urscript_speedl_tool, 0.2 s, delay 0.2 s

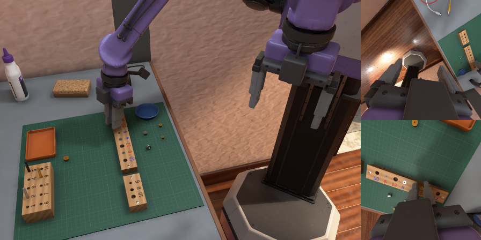R -175 628 694, -12 99 -13, -73 0 69, 17. L 179 358 432, 0 100 0, -88 0 48, 94. Camera 675, 1 67 75, 100 -1 0

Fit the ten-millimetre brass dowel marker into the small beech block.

speedl(in_tool([-0.003, 0.000, 0.025, 0.00, 0.00, 0.00]), a=5) # right
rq_move(209) # right
speedl(in_tool([0.000, 0.000, 0.000, 0.00, 0.00, 0.00]), a=5) # left
rq_move(0) # left
